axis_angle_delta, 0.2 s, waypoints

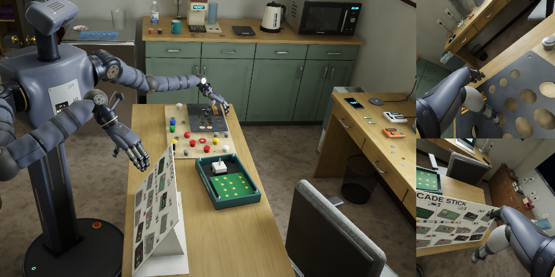R 499 -34 352, 0 0 -100, 97 26 0, 96, tips 15 -12 123, 21 106 124, 4 106 125, -13 107 122, -28 104 102. L 213 854 40, -1 -1 -100, -70 -71 2, 96, tips 15 12 123, 21 -106 124, 4 -107 125, -13 -107 122, -28 -104 102. Base. Camera 1284 -715 1130, -48 68 -55, 79 61 7

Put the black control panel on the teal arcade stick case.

right position: 0.0 0.0 0.0; thumb: 0.0 0.0 0.0
left position: 0.0 0.0 -1.6; rotation: 0.72 -0.66 0.22 0.1; thumb: 0.0 0.0 0.0; index: 0.0 0.0 0.0; middle: 0.0 0.0 0.0; ring: 0.0 0.1 0.0; little: 0.0 0.0 0.0
base: 0.0 0.0 0.0
